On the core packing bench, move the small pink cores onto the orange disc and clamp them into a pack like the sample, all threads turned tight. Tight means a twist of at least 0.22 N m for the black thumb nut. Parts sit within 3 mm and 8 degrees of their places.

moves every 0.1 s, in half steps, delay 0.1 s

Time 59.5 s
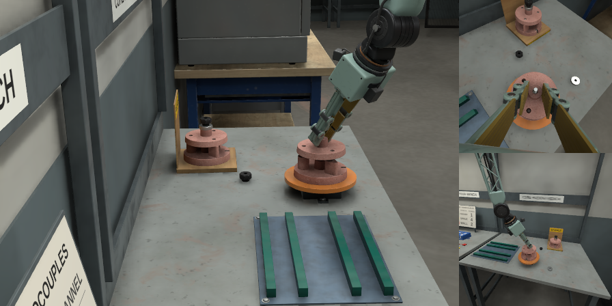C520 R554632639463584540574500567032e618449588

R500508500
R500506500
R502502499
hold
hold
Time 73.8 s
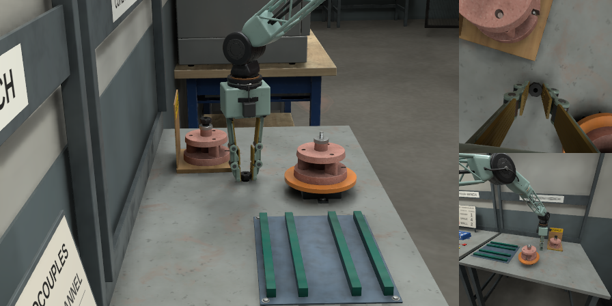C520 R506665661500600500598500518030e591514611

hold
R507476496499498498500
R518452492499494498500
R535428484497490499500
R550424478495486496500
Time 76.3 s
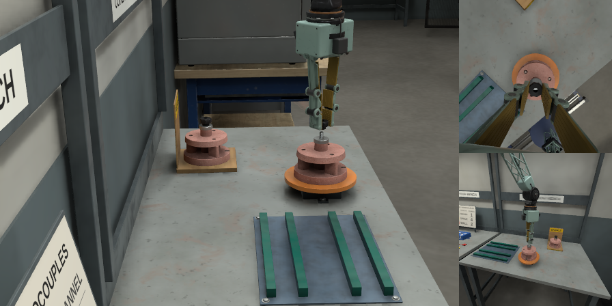C520 R554622640500600500578500563030e622451597

R500510500
R499510498
R499508498
R500508500
R500510500
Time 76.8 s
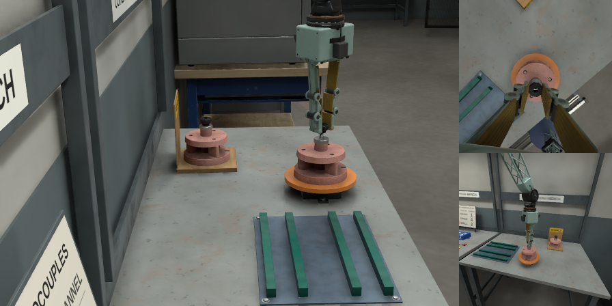C520 R554624640500600500578500563030e621452597

R500510500
R500510500
R500508500
R500508500
R500500500
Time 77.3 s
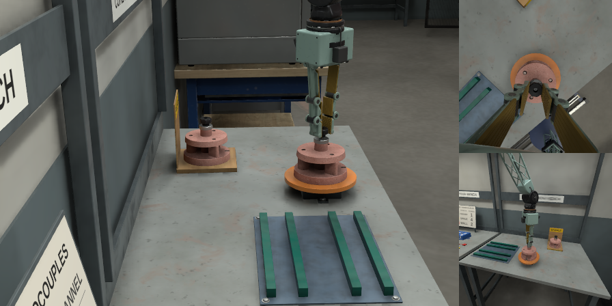C520 R554627640500600500578500563030e620454598

hold
hold
hold
hold
hold
R502502499501534502500
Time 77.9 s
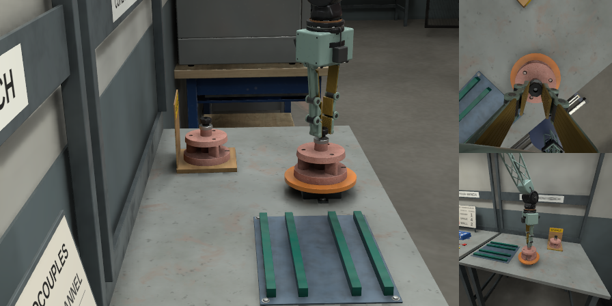C520 R554627640500600500578500563030e620453598

R502502499501568502500
R500502500500580500500
R500502500498580501500
R502502499498580501500
R502502499498580501500
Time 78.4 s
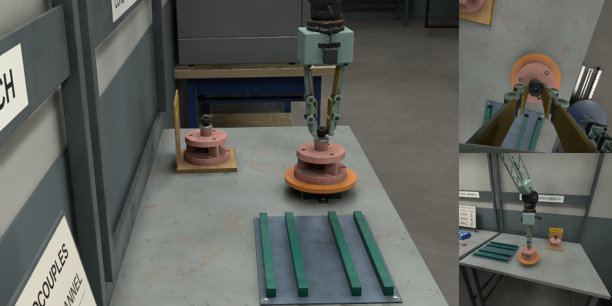C520 R554627640500600501600500497030e620453598

R502502499499580503500
R502502499499582503500
R502502499499582503500
R502502499499580503500
R502502499499580503500
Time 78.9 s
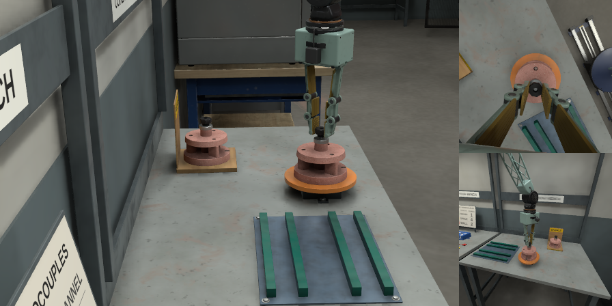C520 R554627640500600501575500434030e620454598

R502502499499580503500
R502502499499580503500
R502502499499580503500
R502502499499580503500
R502502499501580502500
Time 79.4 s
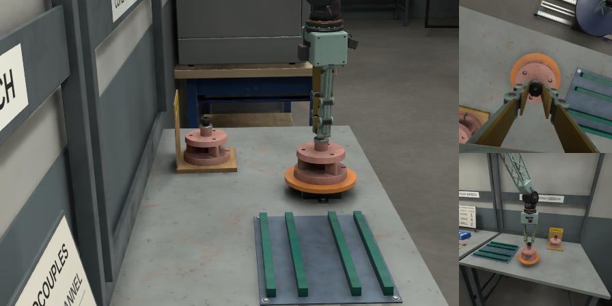C520 R554627640500600500509500400030e620454598

R502502499501580502500
R502502499501580502500
R502502499501580502500
R502502499501582502500
R502502499501580502500
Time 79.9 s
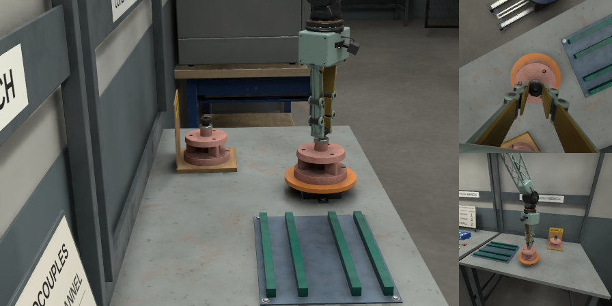C520 R554627640500600500431500427030e620454598

R501502497501580502500
R501502497501580502500
R501502497500580500500
R502502499498580501500
R502502499499582503500
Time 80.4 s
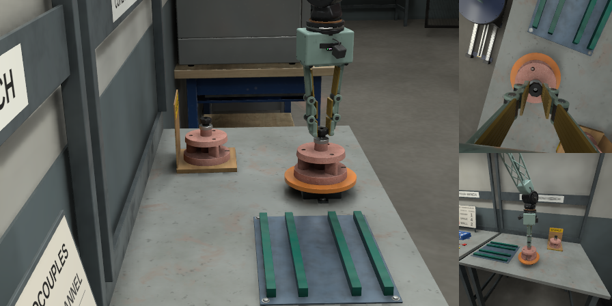C520 R554627640500600501400500494030e620453598

R501502497498580501500
R501502497498580501500
R501502497499580503500
R501502497499580503500
R501502497499580503500
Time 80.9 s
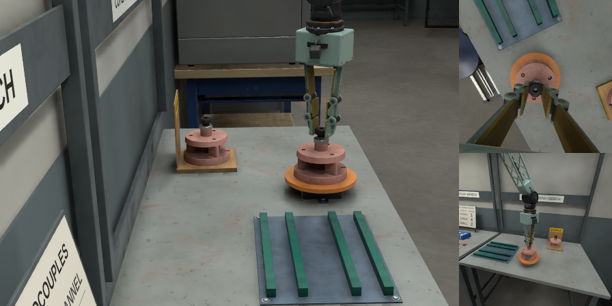C520 R554627640500600501424500565030e620454598

R501502497499580503500
R501502497499580503500
R501502497499580503500
R501502497499580503500
R501502497499580503500
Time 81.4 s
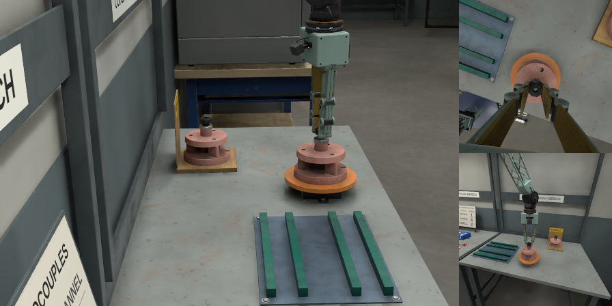C520 R554627640501600500491500600030e619454598

R501502497499566503500
R501502497501544502512
R501502497501522502500
R501502497501508502500
R500502500
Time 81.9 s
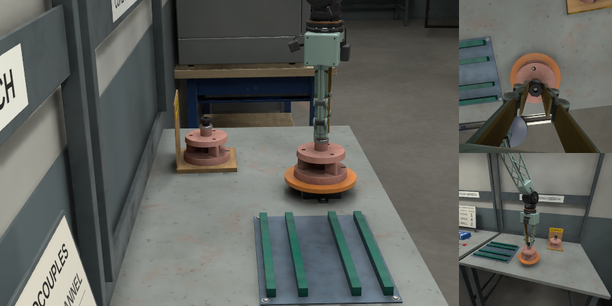C520 R554627640500600500527500596042e620454598

hold
R500500500500478500500
R500500500500446500500
R500500500500424500500
R500500500500418500500
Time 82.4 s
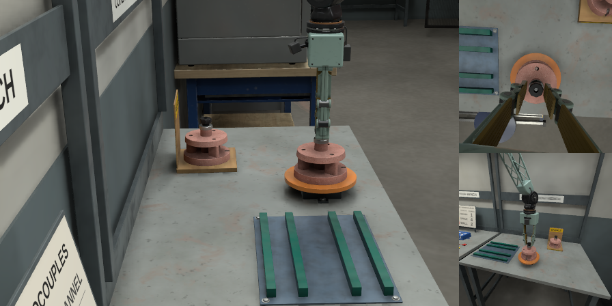C520 R554627640500600501493499600042e620454598

R500500500500420500500
R500500500500420500500
R498500501500420500500
R498500501500420500500
R500500500500420500500
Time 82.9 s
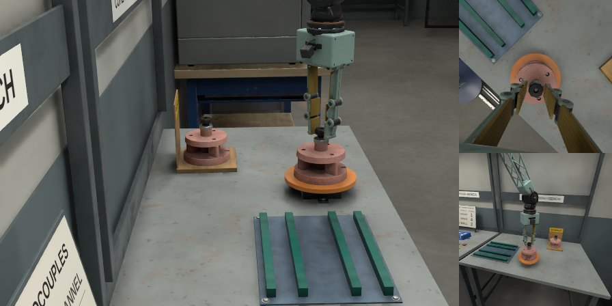C520 R554627640499600500430499572042e620454598

R502500499502420499500
R500500500502420499500
R500500500500420500500
R500500500500420500500
R500500500500420500500
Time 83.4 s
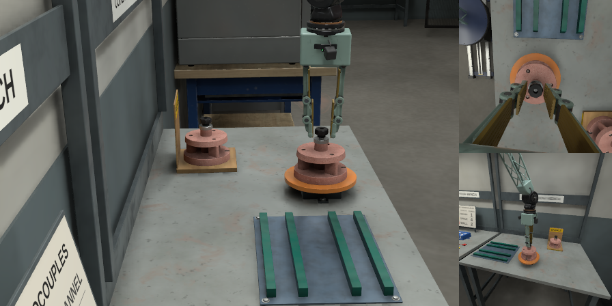C520 R554627640499600500400499495042e620454598

R500500500500420500500
R500500500502420499500
R500498500502420499500
R500500500500420500500
R499500503500420500500
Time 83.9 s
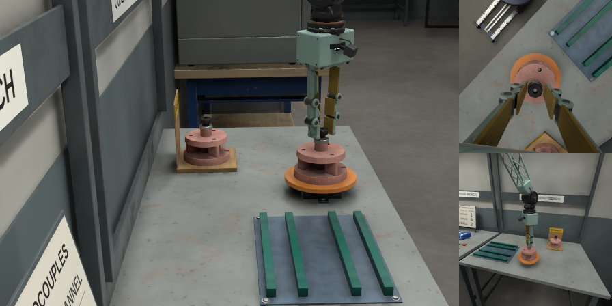C520 R554627640499600501432500427042e620454598

R500500500500420500500
R499500498502420499500
R500500500502420499500
R500500500500420500500
R500500500500420500500
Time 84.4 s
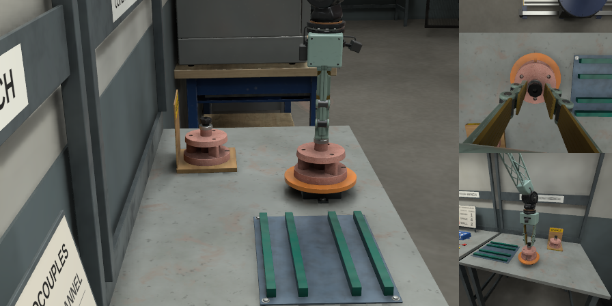C520 R554627640499600501494501400042e620454598

R500500500500420500500
R500500500502420499500
R500500500502420499500
R500500500500420500500
R500500500500420500500
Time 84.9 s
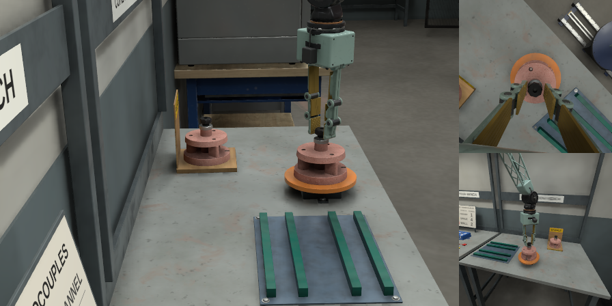C520 R554627640499600501571501429042e620454598

R500500500500420500500
R500500500500420500500
R500500500502418499500
R500500500502420499500
R500500500500420500500
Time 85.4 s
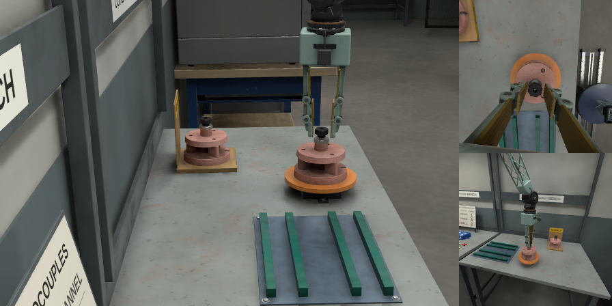C520 R554627640499600501600501499042e620454598

R501500502500420500500
R500500500500434500500
R499500498500458500500
R500500500500478500500
hold
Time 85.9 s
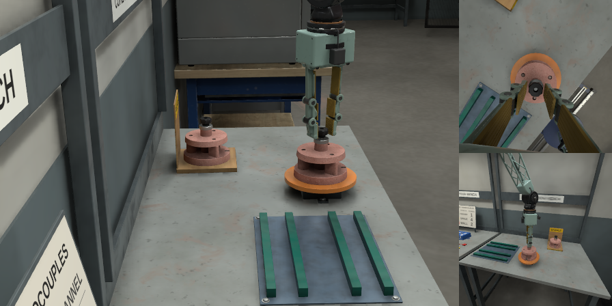C520 R554627640499600500587500549042e620454598

hold
hold
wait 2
R501500502
hold
hold
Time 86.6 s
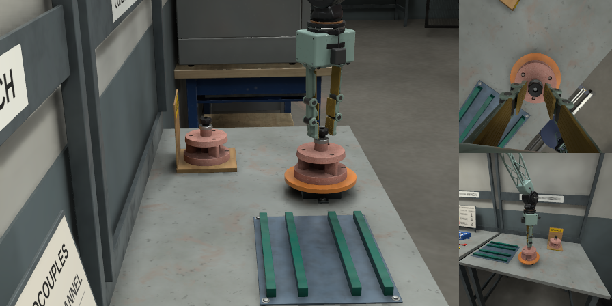C520 R554627640499600500587501549042e620454598

R498500501500500500479
hold
R500500500
hold
hold
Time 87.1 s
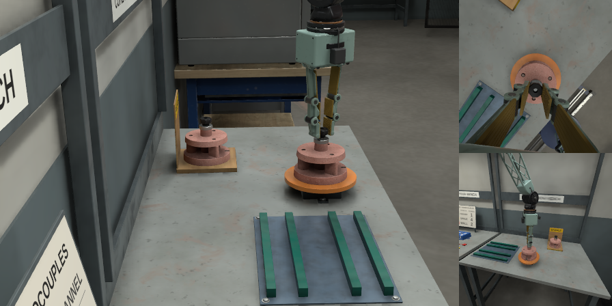C520 R554627640499600500587501549030e620454598

R502500499500522500500
R502500499500554500500
R502500499500576500500
R502500499500582500500
R502500499500582500500
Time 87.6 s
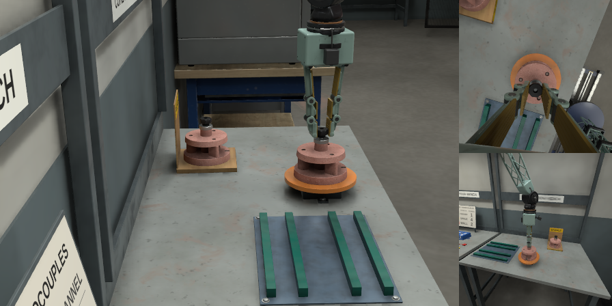C520 R554627640499600501600501501030e620454598

R502500499498582501500
R502500499498582501500
R502500499498580501500
R500500500498580501500
R500500500498582501500
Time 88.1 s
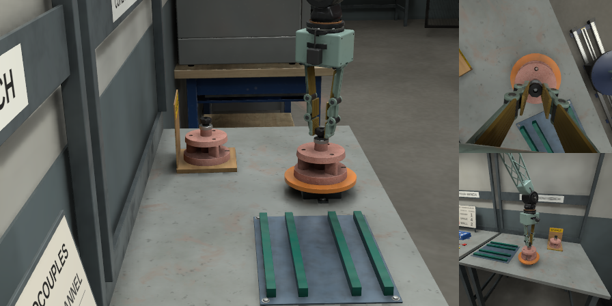C520 R554627640500600501573501431030e620454598

R500500500498582501500
R500500500499580503500
R500500500499580503500
R500500500499580503500
R500500500499580503500
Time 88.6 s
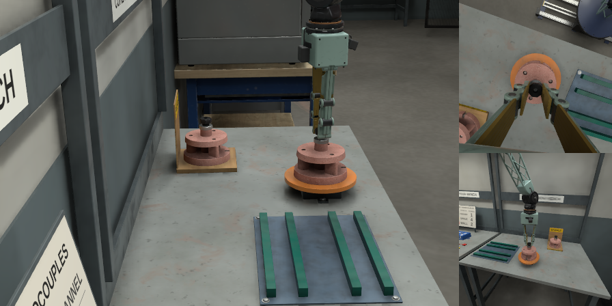C520 R554627640500600501511501401030e619454598

R500500500499580503500
R500500500499580503500
R500500500499580503500
R500500500499580503500
R500500500501582502500
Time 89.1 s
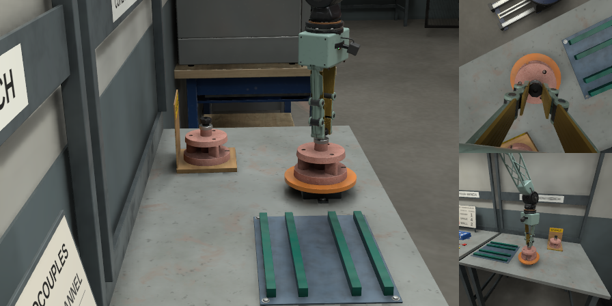C520 R554627640500600500433500426030e619454598

R500500500501580502500
R500500500499580503500
R501500502501580502500
R501500502501580502500
R500500500501580502500
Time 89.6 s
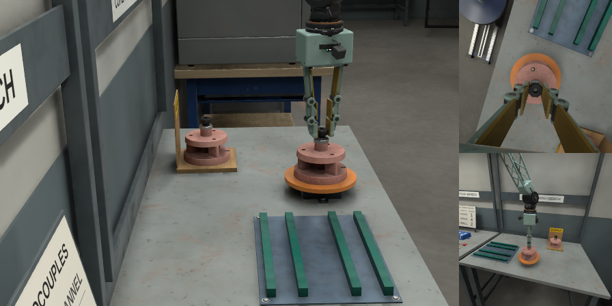C520 R554628640500600500401500486030e619454598

R500500500501582502500
R500500500501580502500
R503500501501580502500
R503500501501580502500
R503500501501580502500
